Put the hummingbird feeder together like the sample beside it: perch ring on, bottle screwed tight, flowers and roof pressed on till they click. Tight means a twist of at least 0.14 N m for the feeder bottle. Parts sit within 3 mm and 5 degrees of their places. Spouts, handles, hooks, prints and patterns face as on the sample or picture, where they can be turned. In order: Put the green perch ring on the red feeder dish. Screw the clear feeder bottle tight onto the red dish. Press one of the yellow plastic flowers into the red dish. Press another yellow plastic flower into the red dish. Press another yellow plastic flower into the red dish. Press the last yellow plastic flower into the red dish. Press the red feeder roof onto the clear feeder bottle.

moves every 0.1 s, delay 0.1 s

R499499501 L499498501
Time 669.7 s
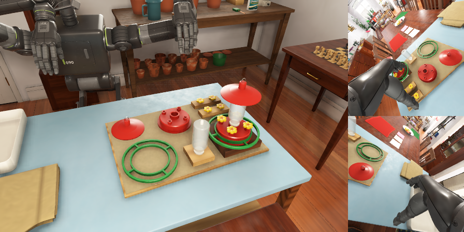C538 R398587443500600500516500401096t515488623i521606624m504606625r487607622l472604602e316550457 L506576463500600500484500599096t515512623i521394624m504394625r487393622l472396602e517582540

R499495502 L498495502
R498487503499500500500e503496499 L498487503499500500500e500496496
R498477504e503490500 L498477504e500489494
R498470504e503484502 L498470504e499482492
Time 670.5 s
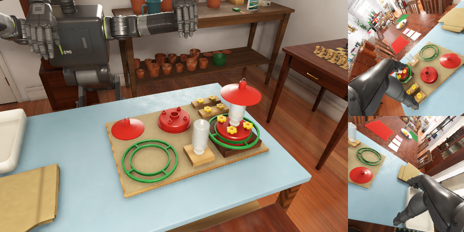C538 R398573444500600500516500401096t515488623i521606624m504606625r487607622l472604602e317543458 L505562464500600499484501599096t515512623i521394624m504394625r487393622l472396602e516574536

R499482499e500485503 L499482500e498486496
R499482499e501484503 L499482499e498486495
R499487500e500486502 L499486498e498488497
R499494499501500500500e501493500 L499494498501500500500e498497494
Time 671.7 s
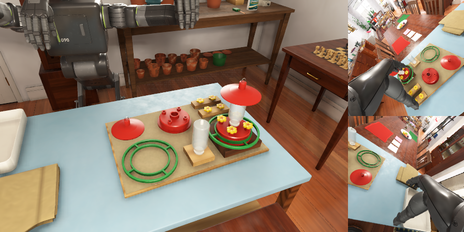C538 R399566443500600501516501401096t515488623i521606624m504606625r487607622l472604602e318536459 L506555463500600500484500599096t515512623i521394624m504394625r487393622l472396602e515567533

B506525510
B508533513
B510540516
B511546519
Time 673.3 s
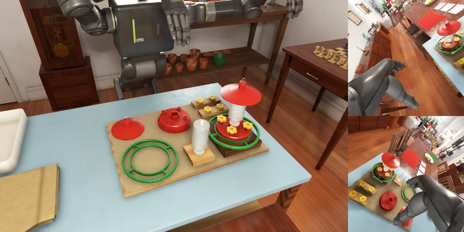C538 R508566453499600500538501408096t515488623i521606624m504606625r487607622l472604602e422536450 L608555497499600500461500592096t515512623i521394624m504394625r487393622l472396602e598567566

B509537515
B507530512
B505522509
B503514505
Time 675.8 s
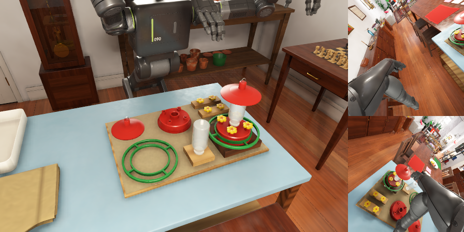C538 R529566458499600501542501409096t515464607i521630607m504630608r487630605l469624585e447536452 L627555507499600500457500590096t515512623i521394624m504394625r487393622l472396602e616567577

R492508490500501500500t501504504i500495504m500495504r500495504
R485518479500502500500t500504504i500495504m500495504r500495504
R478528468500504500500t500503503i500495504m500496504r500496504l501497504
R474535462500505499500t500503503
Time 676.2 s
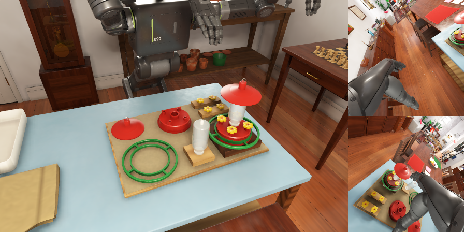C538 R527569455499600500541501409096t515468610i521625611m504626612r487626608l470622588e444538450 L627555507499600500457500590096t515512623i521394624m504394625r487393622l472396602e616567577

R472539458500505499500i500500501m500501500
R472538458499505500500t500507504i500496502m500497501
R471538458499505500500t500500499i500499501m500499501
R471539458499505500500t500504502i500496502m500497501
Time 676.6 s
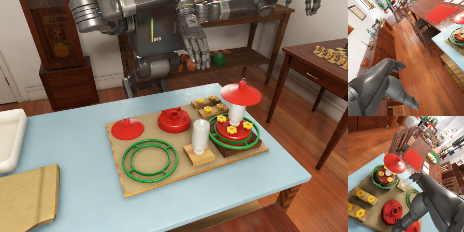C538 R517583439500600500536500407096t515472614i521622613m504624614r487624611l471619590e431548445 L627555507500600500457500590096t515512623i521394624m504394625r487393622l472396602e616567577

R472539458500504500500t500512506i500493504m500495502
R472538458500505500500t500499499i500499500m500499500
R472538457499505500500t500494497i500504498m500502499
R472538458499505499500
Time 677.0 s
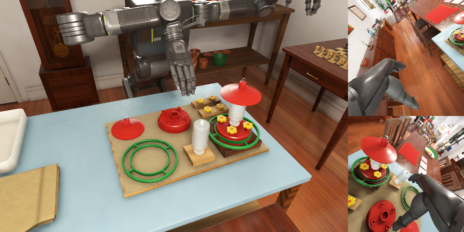C538 R508596425500600500531500405096t515479618i521617617m504619616r487624611l471619590e420558444 L627555507499600500457500590096t515512623i521394624m504394625r487393622l472396602e616567577

R472538458499505499500
R472538458499505499500m500501500
R472538457499505500500
R472539457499505500500
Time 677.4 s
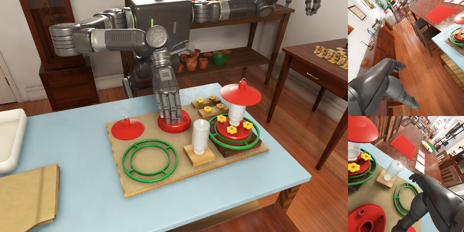C538 R496613407500600500524500403096t515471614i521622614m504622615r487624611l471619590e411567444 L627555507499600500457500590096t515512623i521394624m504394625r487393622l472396602e616567577

R472538458499505500500
R473536461499505499500
R477530467
R483522475500503500500
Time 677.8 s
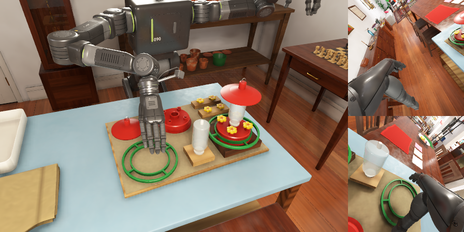C538 R486628391500600499517499402096t515471614i521622614m504623615r487624611l471619590e407574445 L627555507499600500457500590096t515512623i521394624m504394625r487393622l472396602e616567577

R490511486
hold
hold
hold
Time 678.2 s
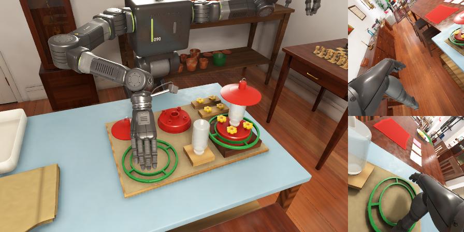C538 R481634384500600500515500401096t515471614i521622614m504623615r487624611l471619590e407577445 L627555507500600500457500590096t515512623i521394624m504394625r487393622l472396602e616567577

hold
hold
hold
R499498501
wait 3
R499508501
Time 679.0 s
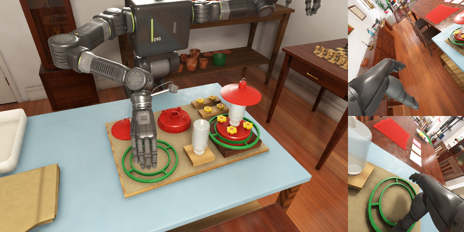C538 R481634384500600499515499401096t515471614i521622614m504623615r487624611l471619590e407577445 L627555507500600500457500590096t515512623i521394624m504394625r487393622l472396602e616567577

R499516501499500499500
R499522502
R499521501e501506500
R500519501
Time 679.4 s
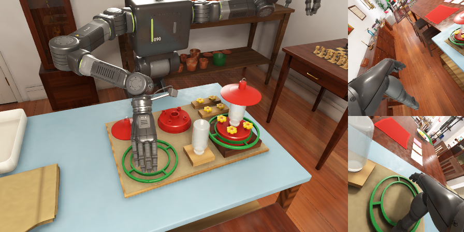C538 R481639384501600498515498401096t515471614i521622614m504623615r487624611l471619590e407579446 L627555507500600500457500590096t515512623i521394624m504394625r487393622l472396602e616567577

R499516500
R499510500
hold
hold
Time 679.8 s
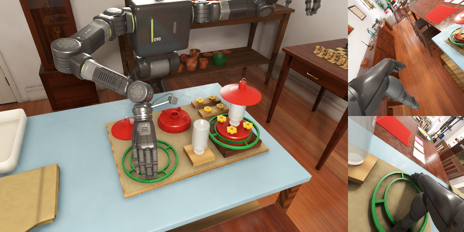C538 R482645384501600498515498401096t515471613i521622614m504623615r487624611l471619590e408581445 L627555507500600500457500590096t515512623i521394624m504394625r487393622l472396602e616567577

hold
R500499501t500503501i500497502m500497502r500496503l501498502 L489505495498498502500
Rt500507504i500491506m500492506r500490506l501493506 L478512489497495503500
Rt500510506i500488508m500488508r500487508l501490509 L466521483495493505500
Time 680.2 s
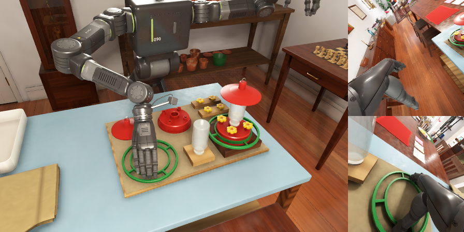C538 R482645385501600498515498401096t515471613i521621614m504622615r487623612l471619591e408581445 L626555506499600499457500590096t515512623i521394624m504394625r487393622l472396602e616567577

Rt500501501i500499500m500500499r500496502l500496504 L459525479494491506500
Rt500505502i500498499m500500497 L455528477493490507500
R498500501t500512505i500497500r500502499 L454528476493490508500
R498491500t499512505i500493502m500497500r500499501 L454528476492490508500
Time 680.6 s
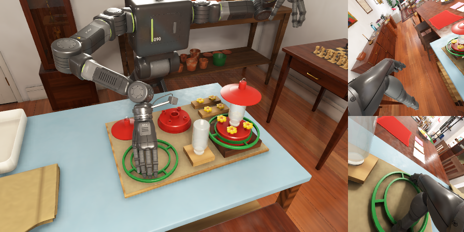C538 R482645385501600498515498401096t516474615i521619615m504620616r487616616l472612597e408581445 L609566497491599491445503584096t515512623i521394624m504394625r487393622l472396602e616571579

R499481500t498511505i500488506m501492504r500496501l500499500 L454529476492490508500
R500466502t498511504m501491504r501494502l500497502 L454528476492490508500e501506488
R502457508500501500500r501496501 L454528477493490508500
R509460524500504500500t499513505i499491504m500494502r500498501 L454528477493489508500
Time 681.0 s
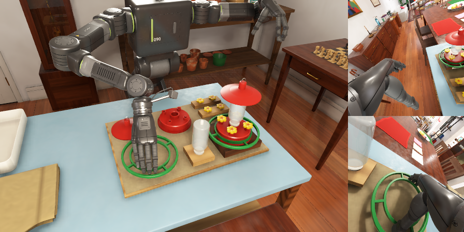C538 R482637385501600498515498401096t516475616i521618617m504619618r488616616l472608600e407578445 L592577488483596479435505575096t515512623i521394624m504394625r487393622l472396602e617574576

R516473542500507500500 L454529477493489507500
R522485554500510500500 L455529476493490507500
R523490558500511500500 L455529476493490508500
R524493560500511500500t497511503i500489504r501496502 L454529476492490508500
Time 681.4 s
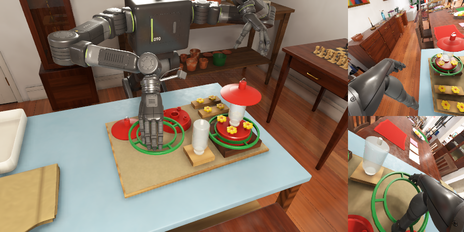C538 R488628400501600498505498400096t516476617i521619616m503620618r487617616l472606601e408574445 L574588478478592468424505565096t515512623i521394624m504394625r487393622l472396602e616578563

R523496560500511500500 L454529477492489508500
R523503560501511500500 L454528478493490507500e484521449
R522511557501511500500t496509503i499487506m501491503r501494502 L456527478493490507500e480521450
R519517548501509501500 L463523481494492506500
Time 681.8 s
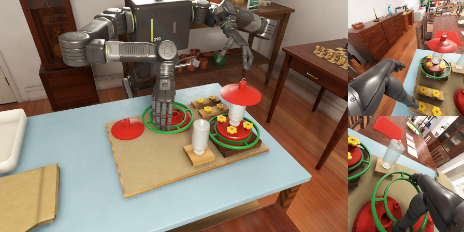C538 R497627422501600498490498401096t516477617i521620616m504621617r488617616l472606601e418573442 L557600469474586456416502554096t515512623i521394624m504394625r487393622l472396602e612586545

R514516536500507501500 L471518486495494505500
R507509520 L484509493
R502503509t496509503m501492502 L493503498499498501500
hold
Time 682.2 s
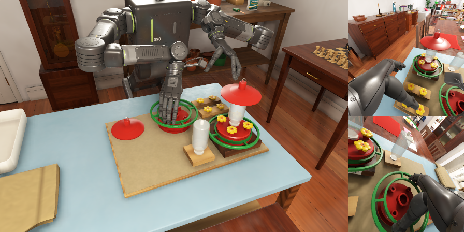C538 R502632434500600498482498402096t516477617i521619616m504620618r488617616l472606601e430577441 L548606464472582450412500548096t515512623i521394624m504394625r487393622l472396602e605593532

R499500501501500500500
hold
R500499500
Rt497508502r501494502
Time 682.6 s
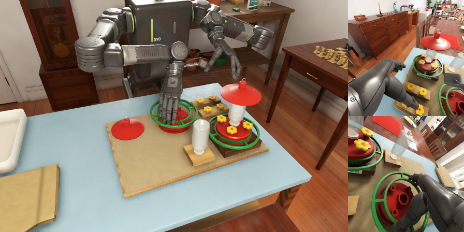C538 R502633434500600498482498402096t515477617i521619616m504620618r488617616l472607601e430577441 L547606463473582450412500547096t515512623i521394624m504394625r487393622l472396602e604593531

hold
L499498502
hold
hold
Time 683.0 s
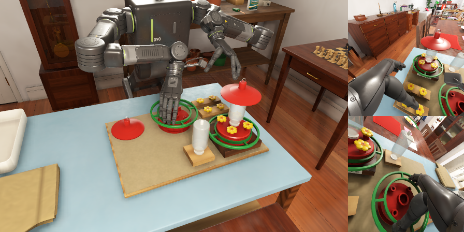C538 R502633434500600499482499402096t516477617i521620616m504620618r488617616l472607601e430577441 L547606464473582450412500547096t515512623i521394624m504394625r487393622l472396602e605593531

hold
R500503502499500498500t495506502r501493503
R500508502499500496500
R499512502499500496500
R499513501
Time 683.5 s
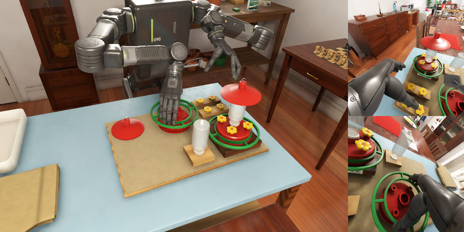C538 R502633434501600498482498402096t515477617i521619616m504620618r488617616l472607601e430578441 L547606464473582450412500547096t515512623i521394624m504394625r487393622l472396602e605593531

R499513501
R500513501
R500513500t498507502r501492503
R500512500
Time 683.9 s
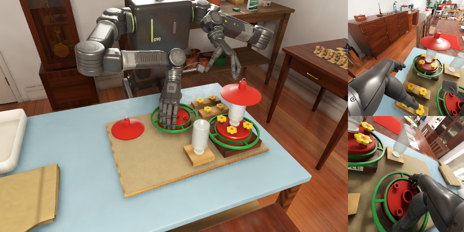C538 R502639435504600497482498402096t514476617i521619617m504620618r488617616l472607600e429581441 L547606464473582450412500547096t515512623i521394624m504394625r487393622l472396602e605593531

hold
hold
R500499501
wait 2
Rt498503501i499494502m501496501r500496502l500501499
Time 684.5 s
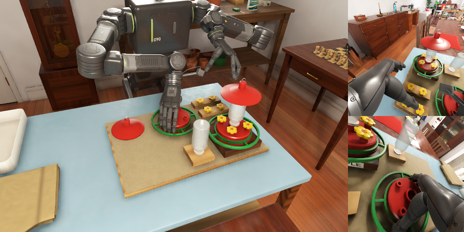C538 R502643434504600497482498402096t515477617i521619617m504620618r488616616l472607600e429583441 L547606464473582450412500547096t515512623i521394624m504394625r487393622l472396602e605593531

Rt499500500i500499500m500500501r500500501l500499500
Rt499499499i500501499m500501499r500501499l500501499
Rt500498498i500501499m500501498r500501499l499504497
Rt497498498i500502499m500502498r500501498l499507495
R499499501t499497498i500502498m500502498r500502498
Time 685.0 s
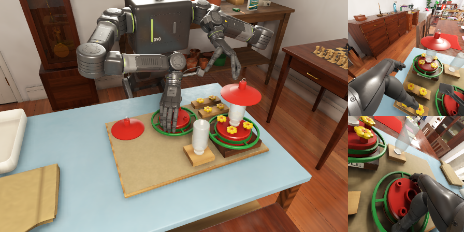C538 R502643434504600497482498402096t516475616i521621615m504622616r487619615l473605602e429583441 L547606464473582450412500547096t515512623i521394624m504394625r487393622l472396602e605593531

Rt500497498m500502498l500504497
Ri500501499m500499500r500502498l500504497
Rt501500500r500503498l499506495
Rl499504497
R500496501i500499501l500505496
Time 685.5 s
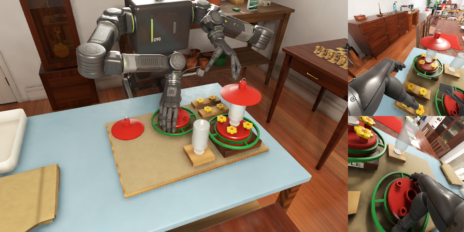C538 R502643434504600497482498402096t515472613i521624613m504623615r487622612l473610598e429583441 L547606464473582450412500547096t515512623i521394624m504394625r487393622l472396602e605593531

R500491501i500498501l500505496
R500481500m500499500r500499500l499505495
R499471500l499504496
R499461498500499500500i500499500
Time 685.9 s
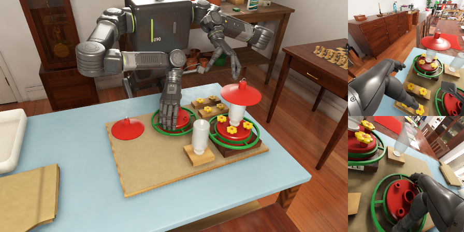C538 R502640434504600497482498402096t515472614i521622614m504622615r487623612l472615594e429582441 L547606464473582450412500547096t515512623i521394624m504394625r487393622l472396602e605593531

R500454493500497500500
R501452482500492501500
R503455468500487501500
R505459456500483501500
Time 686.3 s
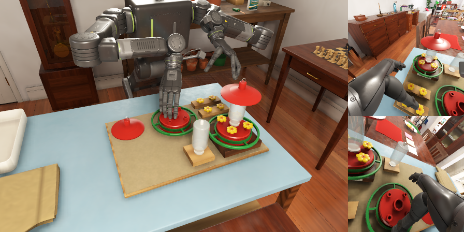C538 R503622430503600498489498401096t515472614i521621614m504622615r487622612l472616593e427573441 L547606464473582450412500548096t515512623i521394624m504394625r487393622l472396602e605593531

R507464451500481501500 L500499500
R512466449500479501500
R519471450500479501500
R527476452500479501500
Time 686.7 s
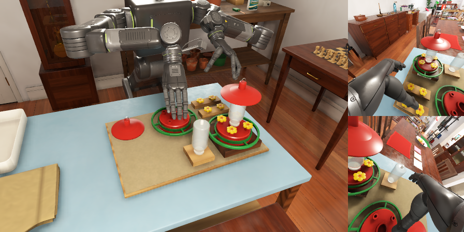C538 R506609411502600499514499401096t515472614i521621614m504622615r487622612l472616593e422566442 L547606463473582450412500547096t515512623i521394624m504394625r487393622l472396602e605593531

R533481453500479501500
R533485459499481501500
R528490468499485501500
R519494479499491500500
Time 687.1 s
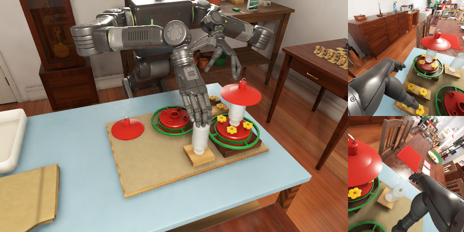C538 R516603396501600501537500407096t515472614i521621614m504622615r487622612l472616593e431564442 L548606463473582450412500547096t515512623i521394624m504394625r487393622l472396602e605593531

R510497490
R503499498499499500500
hold
hold
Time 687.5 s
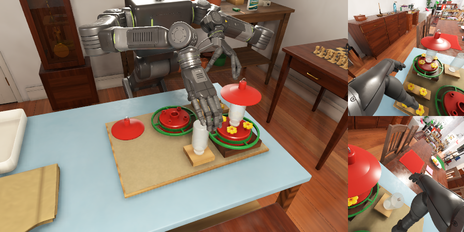C538 R521601390500600500544500410096t515472614i521621614m504622615r487622612l472616593e437564442 L548606464473582450412500547096t515512623i521394624m504394625r487393622l472396602e605593531

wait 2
R499499501t500501500i500500501
Rt500504503i501496504m501498502r500491503l499501499
Rt500508506i502490508m501493506r500458504l501480511
Rt499512507i502486508m502488508r501427480l504443508
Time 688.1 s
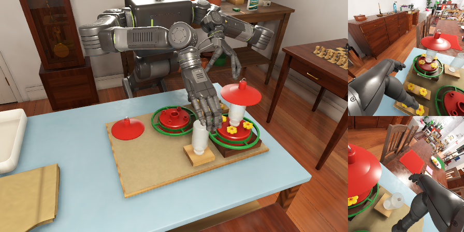C538 R521601390500600500544500410096t515475616i522619617m504621616r487615614l472615594e437564442 L547606464473582450412500547096t515512623i521394624m504394625r487393622l472396602e605593531

Rt500512506i501488506m502487508r502435455l507428479
Rr499467456l505451457
Rr501492478l502482462
Rr501499494l501498485
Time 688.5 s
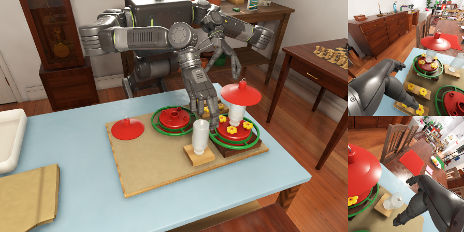C538 R521601390500600500544500410096t515487623i523606624m506608625r488541575l478541578e437564442 L547606464473582450412500547096t515512623i521394624m504394625r487393622l472396602e605593531

Rr501500498
Rr501500498l501500498
Rr500500498
Rr500500498 Li498500500m500512501r500507501l500501500
Rr500500498l500500499 Li496500500m500543488r500533498l502518507
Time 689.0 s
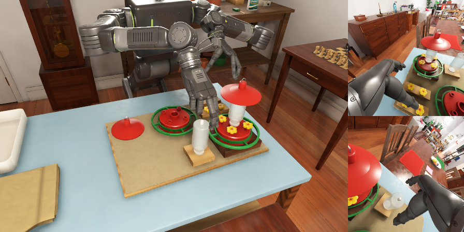C538 R521601390500600500544500410096t515488623i523605624m507606626r490540568l479539561e437564442 L547606464473582450412500547096t515512623i521394624m504394625r487393622l472396602e605593531

Rl500500499 Li495500500m501558464r502561474l505549500
Lm502542455r502553453l507561474
Li498500500m502518467r504528453l505542452
Lm501504487r502506474l503514463
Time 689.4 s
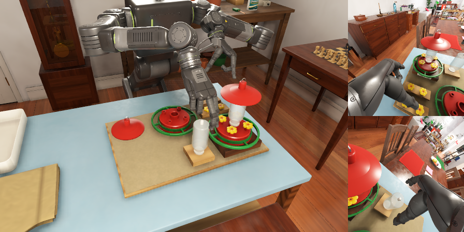C538 R521601390500600500544500410096t515488623i523605624m507606626r490540566l479539560e437564442 L547606464473582450412500547072t515512623i516396624m505454585r490458585l478457589e605593531

Lm500501493r500501492l500500482
Lr500499495l500499494
Lm500500497
Lr500500498
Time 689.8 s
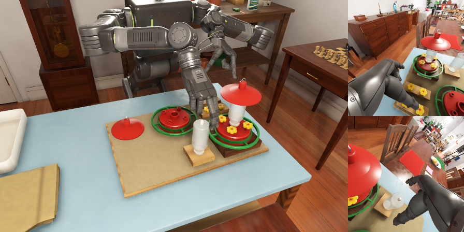C538 R521601390500600500544500410096t515488623i523605624m507606626r490540566l479539560e437564442 L547606464473582450412500547072t515512623i515394624m506456575r490460569l478462561e605593531

Lr500500499
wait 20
R500510501t500507501i500495501m500498499
R501520501t500512501i500489501m500492499
R500528501t500515501i500486501m500488500
R500526501t500513500i500488500m500487500
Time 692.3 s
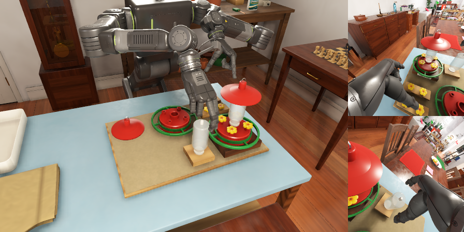C538 R521605390500600500544500410091t515495624i523599625m506603625r490540566l479539560e437566441 L547606464473582450412500547072t515512623i515394624m506456575r490460566l478461559e605593531

R499523501500499499500t500506500i500496500m500487500
R500520502t500504500i500496500m500495500
R500512501i501500500
R500505501t500507500i500498500m500499500r500500499l500500499
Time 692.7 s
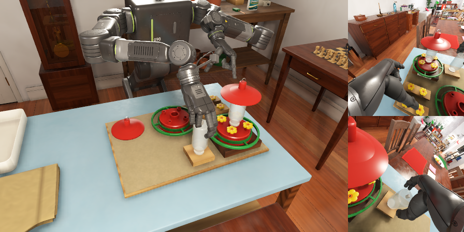C538 R521613390500600500545500411067t515506624i523589626m506588625r490540566l479539560e436570441 L548606464473582450412500547072t515512623i515394624m506456575r490460566l478461559e605593531

Rt500501500i500499500m500498500
Rt500504500i500498500m500497500
Rt500497500
Rt500505500i500496500m500495500r500500501l500500501 L493502499t500495501i500505501
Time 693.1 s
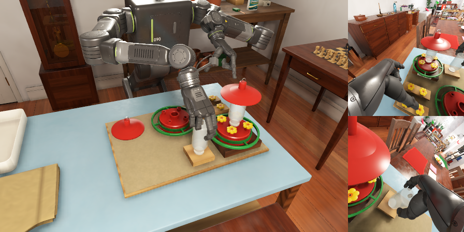C538 R522616390501600500545500411061t515511624i524587626m506586625r490540566l478539559e436571441 L547606464473582450412500547072t515512623i515394624m506456575r490460566l478461559e605593531

Rt500510500i500491500m500490500 L483509495t500489502i500511502
Rt500511500i500489500m500488500 L469517490t500488501i500512501
Rt499509500i500488500m500489500 L458524486t500488500i500513500e471514465
Rt500503499i500500499m500499499r500500499l501500499 L451528483t500490500i500511500e464516462
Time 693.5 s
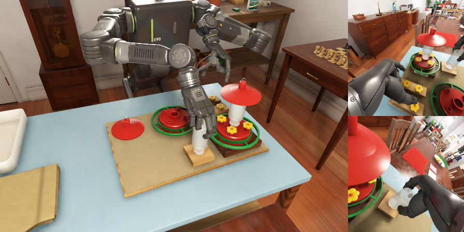C538 R522616390501600500545500411047t515516625i524577626m506578626r490540566l478539560e436571441 L540610461473582450412500548054t515500625i515407626m506456575r490460566l478461559e601595526

Rt501513497i499499499m500497498r500500497l501501498 L450529482t500489500i500512500e461517464
Rt502522495i499496498m500493497l501500497 L449529483t500488500i500512500e459518467
Ri499492499m500490498r500500497l501500497 L450529483t500490500i500512500e458517471
Rt501520496i499489499m499487497r500500497 L455525485t500491500i500505500e461514477
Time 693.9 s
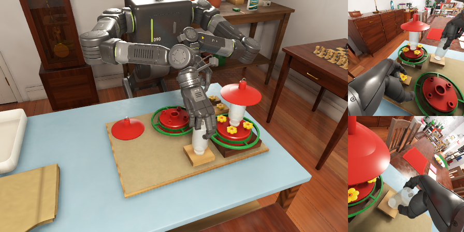C538 R521616390501600500545500411045t516519624i524578625m507579625r490540564l479539557e436571441 L521622454473582450412500547032t515486625i515423625m506456575r490460566l478461559e586602512

Rr500500497l501500497 L464521489t500492500i500505500e469512484
R500495501r500500497 L477513493t500499499i500504499m500500499
R500488502t501521496r500500497l500500498 L489506497t501493498i501513498m500500497r500500498l501499498
R500477502 Lt500501500i499500500m500499500r499500500l501500500
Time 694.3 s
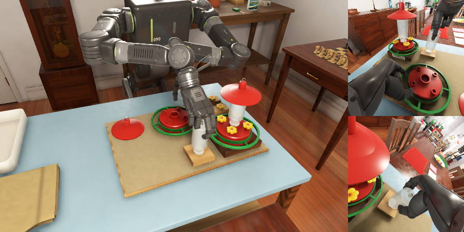C538 R521615390501600500545500411045t516518624i523577625m506578625r490540560l480539554e436571441 L508629450473582450412500547021t515479624i516430625m506457574r490460566l478461559e573606505

R500467504r500501497l500501498 Lt500493499i500504499m500500499r500500499l501500500
R496465512500495501500 Lt499501501i499496501m500500502r500500501l500500501
R490470525500489500500 Lt500497500i500503500m500500501
R483479536500483501500t500521495r499501499l500501499 Lt500501501i500497501
